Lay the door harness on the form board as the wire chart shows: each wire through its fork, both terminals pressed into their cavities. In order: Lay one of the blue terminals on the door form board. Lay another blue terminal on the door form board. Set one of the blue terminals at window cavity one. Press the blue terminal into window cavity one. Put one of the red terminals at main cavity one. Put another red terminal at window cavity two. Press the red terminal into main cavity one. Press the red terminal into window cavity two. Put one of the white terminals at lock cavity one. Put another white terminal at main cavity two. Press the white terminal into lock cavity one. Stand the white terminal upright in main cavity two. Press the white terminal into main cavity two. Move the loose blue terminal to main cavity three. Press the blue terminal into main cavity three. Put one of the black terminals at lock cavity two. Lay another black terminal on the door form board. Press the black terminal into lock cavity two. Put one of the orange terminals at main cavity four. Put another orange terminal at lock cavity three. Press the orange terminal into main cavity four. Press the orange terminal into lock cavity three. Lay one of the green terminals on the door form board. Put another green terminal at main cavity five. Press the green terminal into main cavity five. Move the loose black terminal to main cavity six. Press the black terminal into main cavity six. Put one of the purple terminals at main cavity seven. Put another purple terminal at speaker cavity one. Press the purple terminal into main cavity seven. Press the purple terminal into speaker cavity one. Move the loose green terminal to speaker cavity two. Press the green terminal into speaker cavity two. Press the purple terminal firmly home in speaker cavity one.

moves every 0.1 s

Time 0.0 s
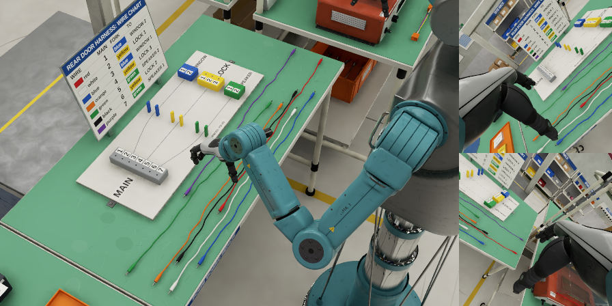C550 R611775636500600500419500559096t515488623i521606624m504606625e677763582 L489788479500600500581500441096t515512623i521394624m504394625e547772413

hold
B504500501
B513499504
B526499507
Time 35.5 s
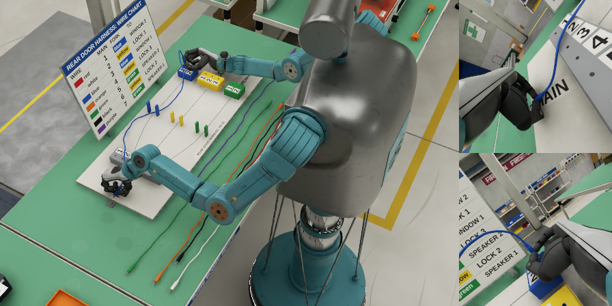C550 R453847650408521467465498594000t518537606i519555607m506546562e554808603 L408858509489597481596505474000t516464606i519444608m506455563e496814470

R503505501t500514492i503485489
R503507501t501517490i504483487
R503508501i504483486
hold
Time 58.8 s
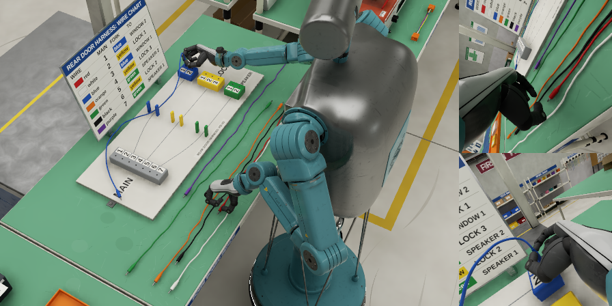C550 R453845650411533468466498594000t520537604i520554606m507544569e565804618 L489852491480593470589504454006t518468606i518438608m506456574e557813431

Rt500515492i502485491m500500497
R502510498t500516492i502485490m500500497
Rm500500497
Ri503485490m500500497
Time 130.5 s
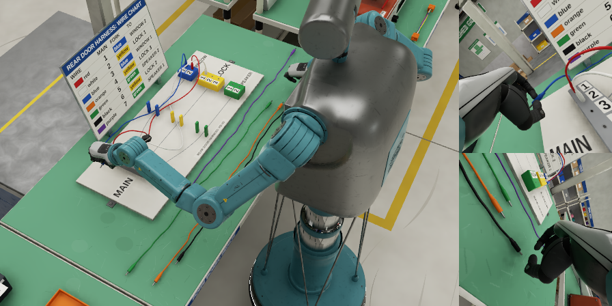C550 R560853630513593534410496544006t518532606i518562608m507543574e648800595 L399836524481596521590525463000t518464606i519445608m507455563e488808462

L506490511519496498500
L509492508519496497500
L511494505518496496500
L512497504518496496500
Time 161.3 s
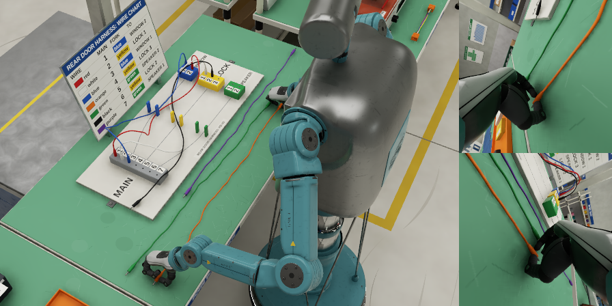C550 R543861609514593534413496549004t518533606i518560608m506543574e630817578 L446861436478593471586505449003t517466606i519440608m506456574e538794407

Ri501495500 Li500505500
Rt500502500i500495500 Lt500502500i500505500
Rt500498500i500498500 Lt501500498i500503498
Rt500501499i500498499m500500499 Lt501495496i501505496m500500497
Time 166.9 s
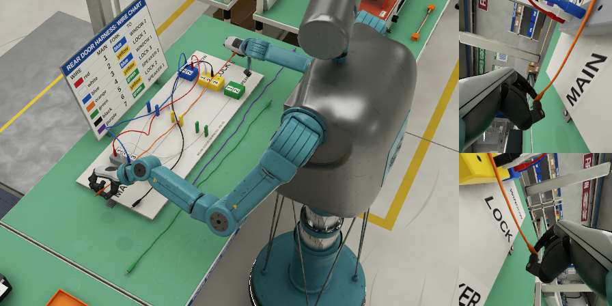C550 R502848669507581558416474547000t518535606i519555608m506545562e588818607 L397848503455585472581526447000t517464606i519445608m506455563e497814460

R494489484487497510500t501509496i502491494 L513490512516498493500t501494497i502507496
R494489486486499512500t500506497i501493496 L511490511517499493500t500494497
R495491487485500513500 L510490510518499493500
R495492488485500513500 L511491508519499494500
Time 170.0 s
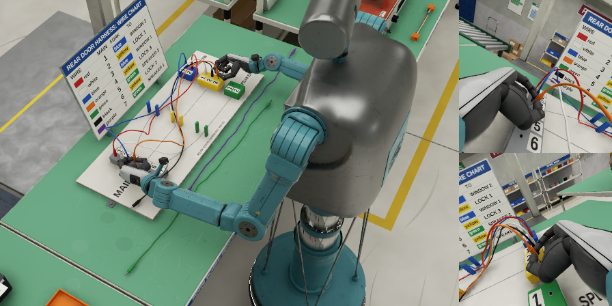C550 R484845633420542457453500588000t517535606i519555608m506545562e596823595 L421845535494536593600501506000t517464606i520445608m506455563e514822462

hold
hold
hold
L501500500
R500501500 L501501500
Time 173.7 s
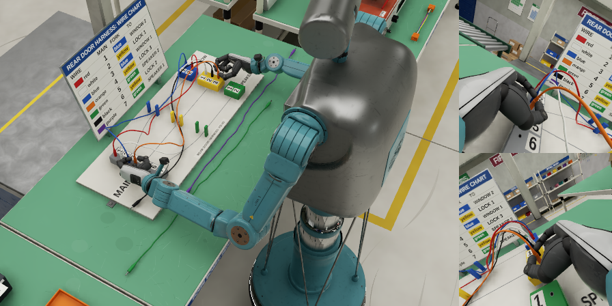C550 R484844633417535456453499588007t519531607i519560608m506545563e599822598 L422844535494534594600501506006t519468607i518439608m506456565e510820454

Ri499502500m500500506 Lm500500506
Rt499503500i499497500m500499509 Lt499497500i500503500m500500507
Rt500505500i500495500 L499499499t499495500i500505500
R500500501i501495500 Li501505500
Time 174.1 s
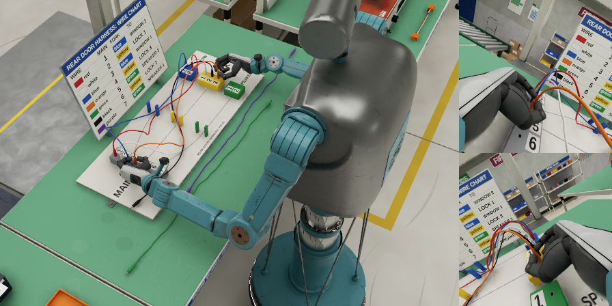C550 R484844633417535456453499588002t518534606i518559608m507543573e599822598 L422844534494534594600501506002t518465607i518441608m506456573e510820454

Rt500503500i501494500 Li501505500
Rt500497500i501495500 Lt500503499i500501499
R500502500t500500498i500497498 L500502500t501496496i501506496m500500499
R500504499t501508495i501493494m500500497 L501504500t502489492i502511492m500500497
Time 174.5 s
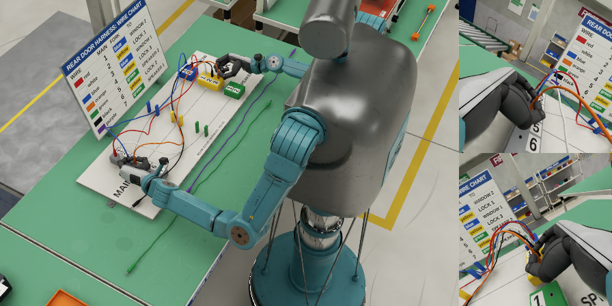C550 R484844633417535456453499588000t518534607i519554608m506543575e599822599 L422844534494534594600501506000t517465606i519445607m506456574e510820454

R500506498t502516491i503488491 L501506501t502483490i503515490
R500509498t502518489i504485489m500500497 L501509501m500500497
R500512498i504484489m500500497 L500511501t501484491i501515490m500500497
R500513497t501518490i504482488m500500497 L501513500m500500497
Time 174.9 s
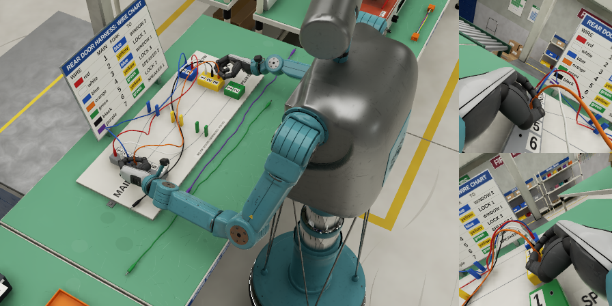C550 R484845632416534457453498588000t519538604i519554607m507543571e599821599 L422844535493533594600502507000t519462604i520446606m506456570e509819454

R500512498t501517491i504483489m500500497 Lt501483491i502516490m500500497
R500510498499500499500i504482488m500500497 Li503517490m500500497
hold
Rt501517490m500500497 Li503517488m500500497
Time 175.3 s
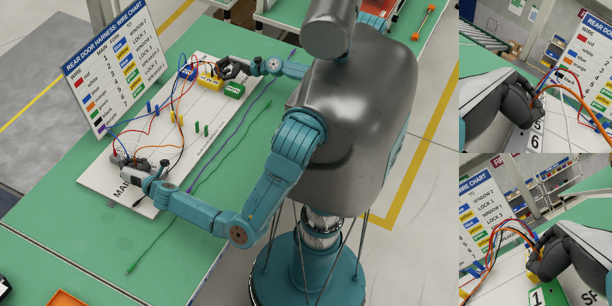C550 R484846632416534457454498589000t519538604i519553607m507543567e599821599 L422845535493534594600502507000t519462604i519446607m506456566e509819454

hold
R500507499t501516492i504484490 L502507500t501491496i502509495m500500499
R500505499t499507497i501493495m500500502 L501505500t500500499i500501500m500500502
R500504499t499498502i500504500m500500505 L501503501t500501500i500499500m500500502
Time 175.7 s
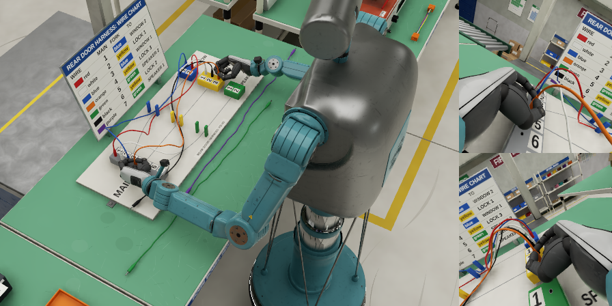C550 R484846632417534457453499588000t519538604i519554607m507543565e599821599 L422846534493534594600502507000t519463605i520446607m506456565e509819454

R500502499t498494503i499508501 L501501501t500501500
R504498501502499497500t498494503i499509501 L501497495497501501500t500502501i500498500
R513491505507497492500t498494502i499507501m500500502 L501491483490504504500t500503500i500498500
R521487506511496488500t500498500i500502500m499500504 L500488471486506506500t500504501i499497500
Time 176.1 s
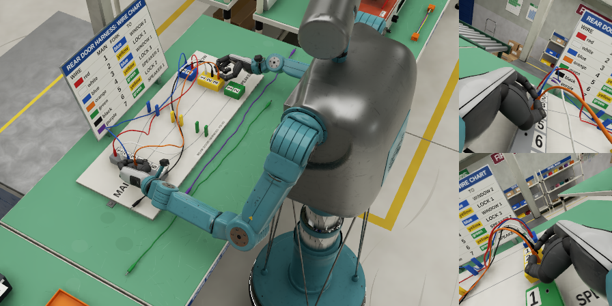C550 R486845633420541457452498587007t517531608i518563608m507543570e601822599 L422844532495540591600504504001t519466605i519443607m506456566e510819451

R524488504513496486500t500500499 L499488464486506507500t500502500i499495500m500500502
R524491502513496486500 L499492461487507508500t499500501i499496500m500501505
R524493500513496486500t500501499 L498493458487508509500t499500500m500500506
R524494499513496486500i500499500 L499494456488508510500m500500505
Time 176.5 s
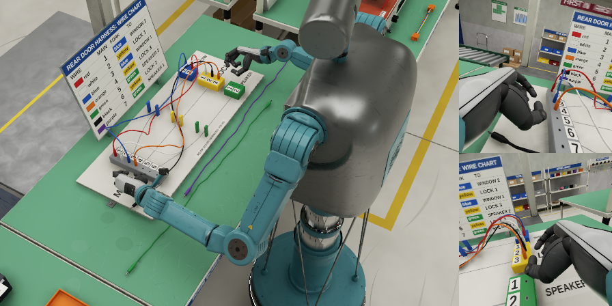C550 R497841635432563462446492583007t517531607i518563608m506543574e608820599 L422841515498557582599515492005t518467606i518439607m506457571e508812435

R524494497513496486500 L499495455488508510500t499501500m500500503
R524495497512496486500 L498496455488509510500m500500502
R523496497512496486500 L498496455489509510500
R523496497513496486500 L498496456488508509500
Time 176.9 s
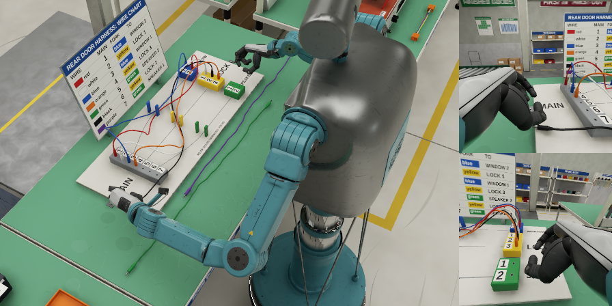C550 R508840634449582473439488578007t517531606i518563608m506543574e614818601 L421840495498570571594527477006t518468606i518438608m507457574e508803422

R522497495512495486500 L499497458487508509500
R520499493512495486500 L500499460486507508500
R519502492512496487500 L500502463486505507500
R517504490511496488500 L501504467484503506500
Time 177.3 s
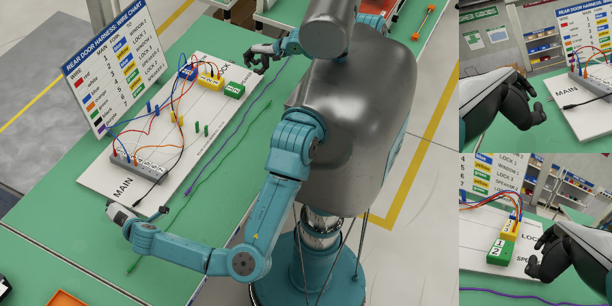C550 R518840632467594486432487572007t517531606i518563608m506543574e619816603 L421839478495582556587531462006t518468606i518438608m507457574e510797415

R514506489510496488500 L502506471483502505500
R512509487510496489500 L502507473482501505500
R511510486510497489500 L501509474481500504500
R511510486510497489500 L502509475481499504500
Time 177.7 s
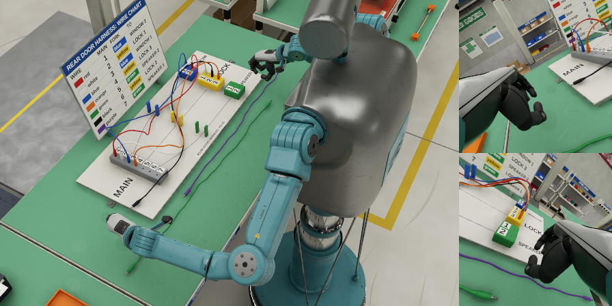C550 R524843627483599500426488566007t517531606i518563608m506543574e621815602 L422843465489594533584526453006t518468606i518438608m507457574e511789409

R511510486510496489500 L502509476481500504500
R512511486510496489500 L502510476481500504500
R511510486510497489500 L502510475481499504500
R511510486510497489500 L503510475481499504500
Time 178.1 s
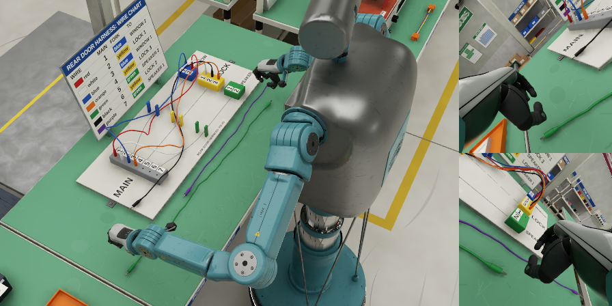C550 R530847622499599514421490561007t517531606i518563608m506543574e621816599 L423847454484598507584517448006t518468606i518438608m507457574e512784406

R511511486510496489500e499502497 L503511475480500504500
R512511486509496489500e499502497 L502511475480500504500
R512511486509497489500e498503494 L502511475481499504500
R509508489508498491500 L502508481485499503500
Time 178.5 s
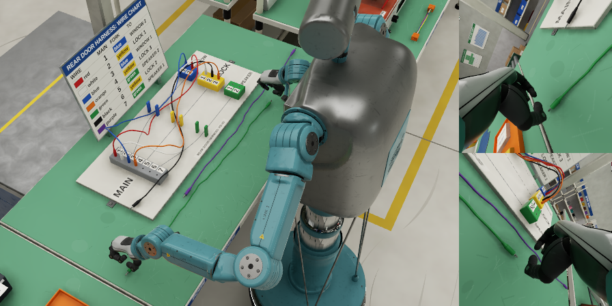C550 R535852617513595529417494556007t517531606i518563608m506543574e621817597 L423852442478595479583507445006t518468606i518438608m507457574e515787406

R504504494 L501504491492500502500
L500501498
hold
hold
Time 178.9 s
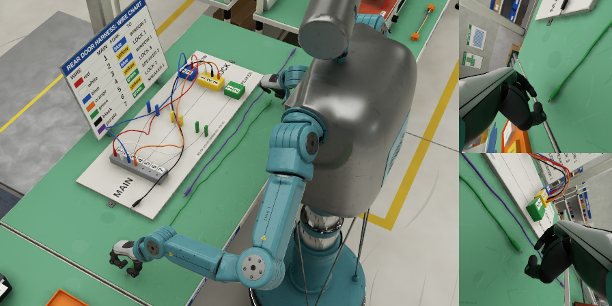C550 R536853616516593532416496555007t517531606i518563608m506543574e621818596 L424853439477593472583504445006t518468606i518438608m507457574e516789406

R495508495500499500500 L503508505500499500500
R491516490500498500500 L505516510
R490518490500498500500 L505518511500498500500
R492515492 L504515508
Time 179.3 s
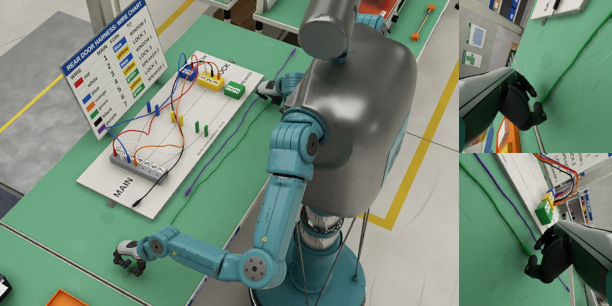C550 R533858612516593533415496553007t517531606i518563608m506543574e619819594 L425858443477593472584504446006t518468606i518438608m507457574e517794409

R496511495500499500500 L503511505
R498508497t500502500i500497500 L502509502t500498500i500502500
R499506499t500504500i500495500 L500506500t500495500i500505500
R500504500t500504500i500495500 L500504500
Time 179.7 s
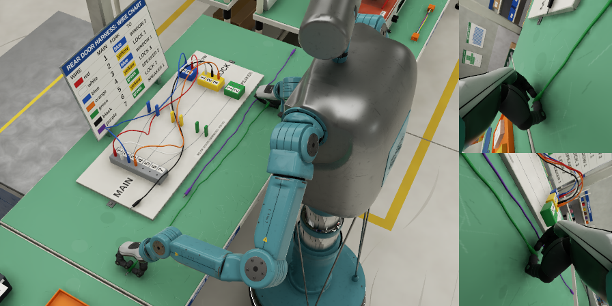C550 R532861611515593533415495552003t517534606i518560608m506543574e618820593 L426861443477593472584505446002t517466606i518441607m507457574e518797411

Rt500503500i500495500 Li500505500
Ri500495500 Li500504501
Rt500502500i500495500 Lt500501500i500501500
Rt500499499i500498499 Lt501497497i501504497m500500498
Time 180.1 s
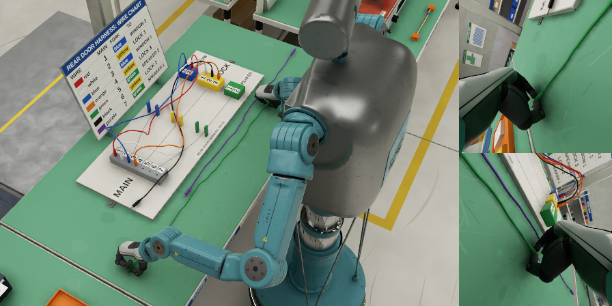C550 R532861611515593533415495552000t517536606i518557608m506543574e618820593 L426861444477593472584505446000t517465606i519443608m507457574e518797411

Rt501503497i501495497m500500498 Lt501493495i501507495m500500497
Rt502508495i502492495m501500497 Lt502492496i502508496m500500497
R501503499i502492496m501500497 Lt501490496i502509496m500500497
R501498500502500498500t501510496i501491496m500500497 L501498502498500501500m500500497
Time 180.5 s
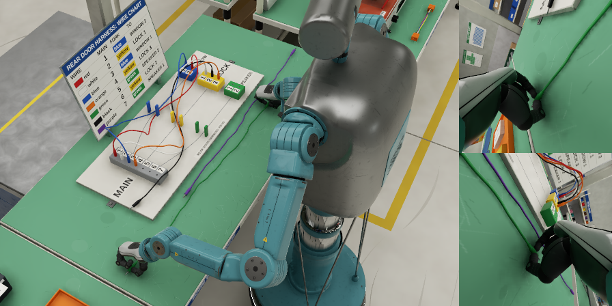C550 R532861611515593533415495552000t518536605i520556607m507543570e618820593 L426861443477593471584505446000t518464605i520444607m507456570e518797411

R499489502505500496500m500500497 L501489504494500503500i501510496m500500497
R498479509508500495500t501508496i501492496m500500497 L500479509491500506500i501510495m500500497
R497472516510499495500t500504498i501495498m500500497 L500471514490500507500t501494497i500507496m500500497
R497469523510499496500t500503498i501496498m500500497 L501468520491499507500t501496498i500505497m500500497
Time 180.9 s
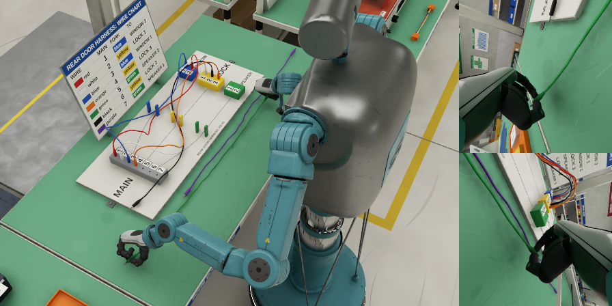C550 R531852616521587544414495551000t518536606i519556608m507543567e614821594 L426852448470587461584505446000t517464606i519444608m507456566e520799413

R497467530509499497500m500500497e488495522 L502467525493499507500m500500497
R497469536507499497500 L503470530495500506500i501504497
R497472541505499499500m500501498 L504472534497500505500m500499498
R497476544503498500500 L505477538498499503500
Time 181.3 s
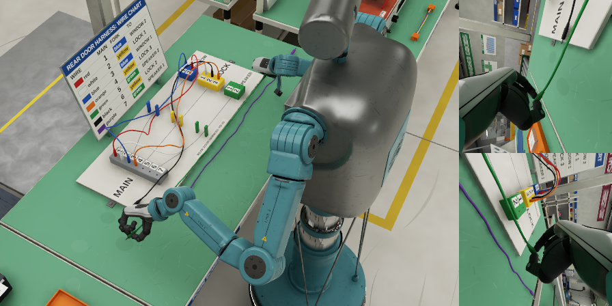C550 R530839632522582552413492549000t518536606i519556608m507544564e610818604 L427839461463581455584508446000t518464606i519444608m507456563e518804418

R497481546502498501500m500501499 L506481540499499502500t501495498i501505497
R495486547502498502500t501505498i501495497m500501499 L504486540501499502500t500496499i500504498
R492490545502498503500t501506498i501494497 L501490539501499502500
R487495542501498502500t500505498i500495497 L494495537501499502500t500496498
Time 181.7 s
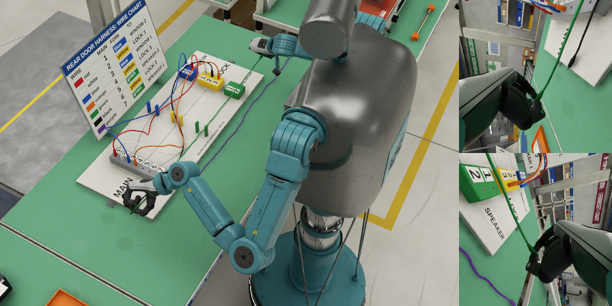C550 R527834651519581555412489546000t518536606i519556608m507545563e610813614 L428833477461580455585511448000t518464606i519444608m507455563e512810429

R481500538501498502500t500506497i501494497 L486501533501500502500
R482502528t500507496i501493496 L485503524501500502500t500495498i501505498
R491502513t501508496i502492496 L491502511t500494497i501506497
R498501503t501509495i502491495 Lt501493496i502507496
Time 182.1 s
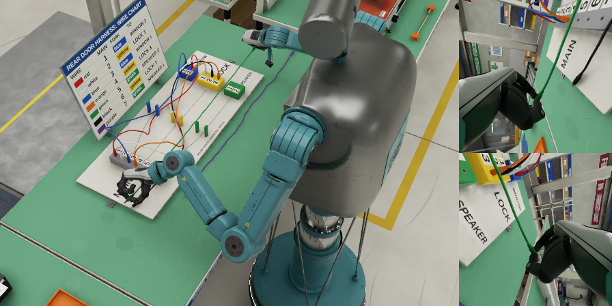C550 R521834661517581556411488545000t518536606i519556608m507545563e606811618 L423834486460580455585513448000t518464606i519444608m507455563e507814439

Rt501508496i502492495 Lt501492496i502508495
Rt500507497i500493496 Lt501495498i501505497
Rt500504499i500496498 Lt500496498
L500500500
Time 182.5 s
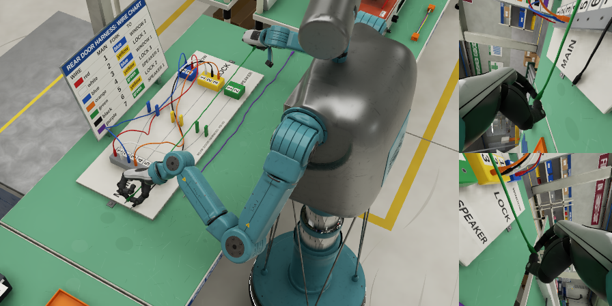C550 R521834661517581556411487545000t518535606i519556608m507545563e606811618 L423834486460580455584513448000t518465606i519444608m507455563e507814439

Rt500504498 Li500504498
hold
hold
hold
hold
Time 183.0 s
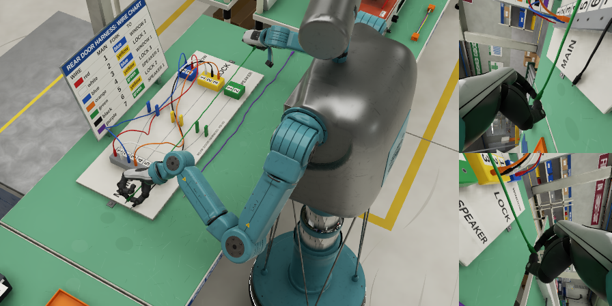C550 R521834661517581556411487545000t518535606i519556608m507545563e606811618 L423834486460580455584513448000t518465606i519444608m507455563e507814439

hold
hold
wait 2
R500517500501500500500t500505498 L499517499501500499500t500495497i501505497
R499533501502501500500i501495497e502505492 L497533499502500499500t500494497i501506497
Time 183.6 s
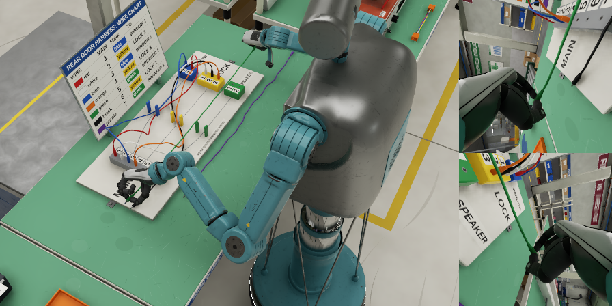C550 R521837661517581556411487545000t518535606i519556608m507545563e606811617 L423836486460580456584513448000t518465606i519444608m507455563e508814439

R497537503501501500500t500506497i501494496e499506491 L495538500503500499500t500493497
R497530502499501501500t500508496i501493495e498505492 L494531501503500499500t500491496i502508496
R510519493497503501500t500509495i501491495 L498518501503500498500t500490495i502509495
R523508483495505502500t501511494i502490494 L502506502504500498500t501489495i502510494
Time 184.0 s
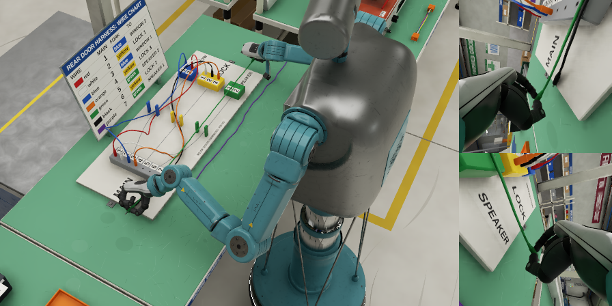C550 R522849660518582555413487547000t518535606i519556607m507545563e607814613 L421849486462583459585513449000t518464606i520444608m507455563e510816441

R523503480494505502500t501512493i502489493 L503497505506500497500t501488494i502512493
R514502483494503502500t501513493i500488492 L503494510508500496500t500492496i500508495
R504503487494502502500t502510495i498490493 L501491514510501495500t500495498i500506497
R499503490494501502500t502505498i498493496 L501490516513500495500
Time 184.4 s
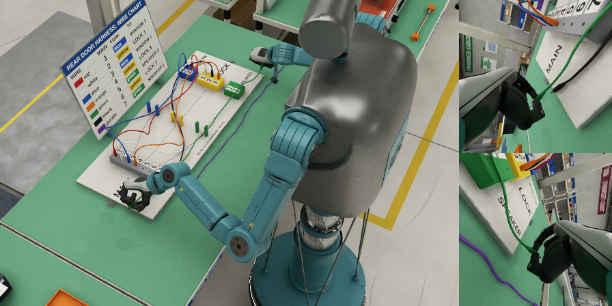C550 R528851653518587547416489553000t516537605i519555608m507545563e613814610 L423847490467589468585514450000t518464606i519445608m507455563e510816441

R497503491494501502500t503504499i501495497 L500489516515500495500i501506496
R496503493494500502500i501495497 L499490516517500495500
R496503495494500502500 L498491515518499496500
R496504496495500502500 L497493515518499497500
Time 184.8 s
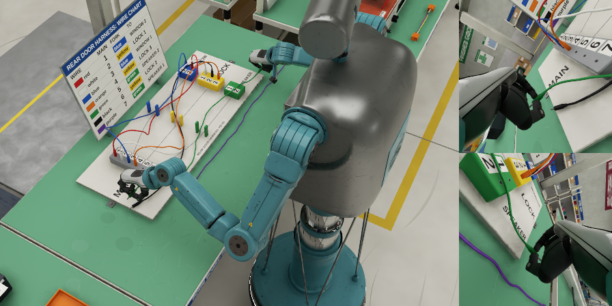C550 R527852650516591539416491554000t518536606i519555608m507545563e612815609 L423843498473596490587520455000t517464606i519444608m507455563e509816442

R497504496496500502500 L497494514519498497500
R498503496496500502500 L496495514519498497500
R498503496496500502500 L496496514518498497500
R498503497496500501500 L496497515518497497500
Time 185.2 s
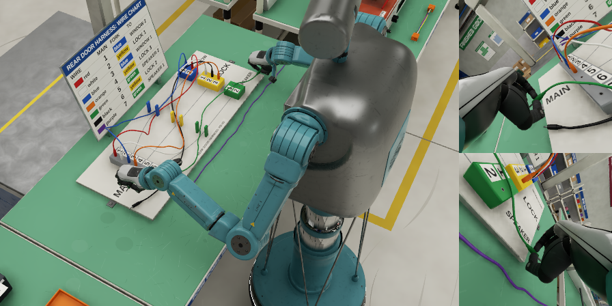C550 R526854648513593533417492555000t518536606i519555608m507545563e612815608 L421841505477596516589527464000t517464606i519444608m507455563e510817444

R498504497497500501500 L497498515518497497500
R498503497498500501500 L498500515518496496500
R498503497498500501500 L500501516518496496500
R498503498498500501500 L501502516518496496500
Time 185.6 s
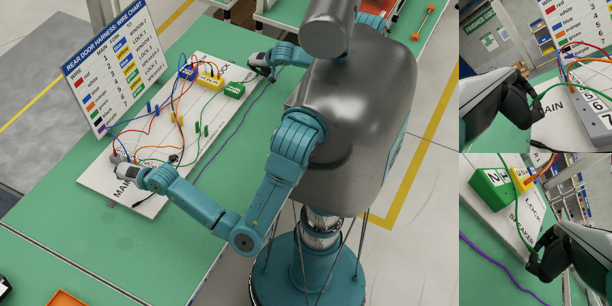C550 R525855646512595530417493555000t518536606i519555608m507545563e611816608 L420840512481590539592530476000t517464606i519444608m507455563e512819449

R498502498498500501500 L502503515518495496500
R499502498498500500500 L504504515518495495500
R499502498498500500500 L505504514517495495500
R499503498 L506505514517495495500
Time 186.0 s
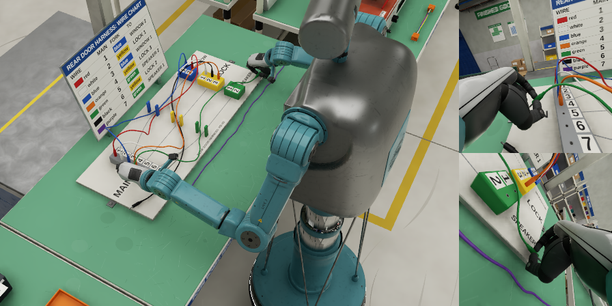C550 R524856645511596527417494555000t518536606i519555608m507545563e611816608 L422841519483578560595528490000t517464606i519444608m507455563e516822454

R499502498 L506505513517496494500
R499502499499500500500 L507505512517496493500
R499502499 L506505511517497492500
R499502499 L506505511517498492500
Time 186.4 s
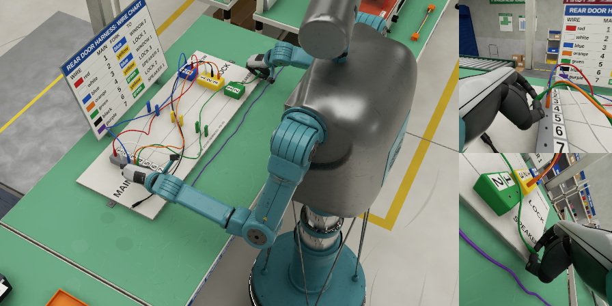C550 R524857645511596526417495555000t518536606i519555608m507545563e611816607 L425843525486563577598520502000t517464606i519444608m507455563e520823457

R499502499 L505505510516499492500
R499501499 L505505510516499491500
R499501499 L505505510516500491500
R499501499t499505498 L504505509515500492500
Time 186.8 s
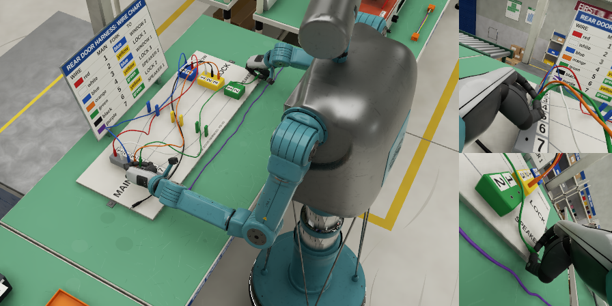C550 R523858644511596526417495555000t518536606i519555608m507545563e610816607 L427844530492544589600506506000t517464606i519444608m507455563e520823457

R500501499 L502503505510500495500
L501501502
hold
hold
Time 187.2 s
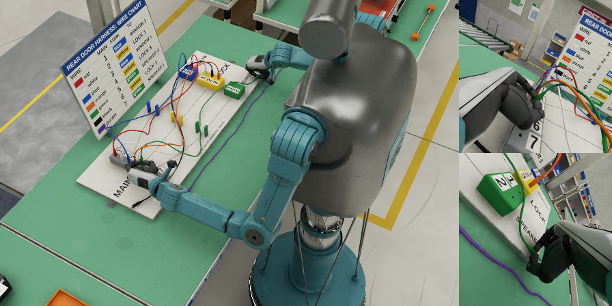C550 R523858644511596526417495555000t517536606i519555608m507545563e610817607 L428845532493536593600501507000t517464606i519444608m507455563e519823456

L500501501
L500502501
L500504501
L500505501501500500500
